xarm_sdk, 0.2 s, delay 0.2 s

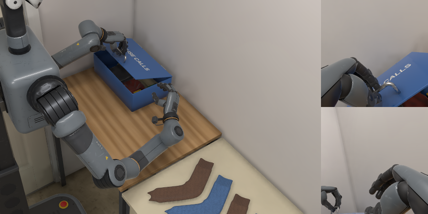R 558 -61 1027, -5 98 -21, 78 17 60, 26, tips 17 26 123, 25 68 125, 6 68 124, -14 68 121. L 552 244 1020, 25 1 -97, -97 -7 -25, 2, tips 17 -40 123, 24 -58 124, 6 -59 124, -14 -60 121. Base. Camera -219 -1134 2242, 42 57 -70, 84 -54 7
right.set_servo_cartesian([558.0, -61.0, 1027.4, 109.2, -50.4, 167.6])
right.set_gripper_position(229)
right.move_thumb(16.8, 25.7, 123.3)
right.move_index(25.4, 67.8, 125.1)
right.move_middle(5.6, 68.3, 124.5)
right.move_ring(-14.5, 68.3, 121.1)
left.set_servo_cartesian([551.6, 244.0, 1020.2, -165.5, -0.5, -86.1])
left.set_gripper_position(19)
left.move_thumb(17.1, -39.6, 123.2)
left.move_index(24.5, -57.7, 124.4)
left.move_middle(5.6, -58.8, 124.0)
left.move_ring(-13.7, -60.0, 120.5)
base.move(0.0, 0.0, 0.0)

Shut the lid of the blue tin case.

right.set_servo_cartesian([539.7, -89.3, 1025.9, 122.1, -52.9, 159.5])
right.move_thumb(16.8, 25.1, 123.0)
right.move_index(25.7, 67.9, 125.1)
right.move_middle(5.6, 68.4, 124.5)
right.move_ring(-14.8, 68.3, 121.1)
left.set_servo_cartesian([539.2, 243.6, 999.7, -163.3, -0.2, -85.8])
left.set_gripper_position(0)
left.move_thumb(19.8, -56.1, 116.9)
left.move_index(23.5, -47.6, 120.7)
left.move_middle(5.6, -54.8, 122.4)
left.move_ring(-13.8, -58.2, 120.2)
base.move(0.1, 0.0, 0.0)
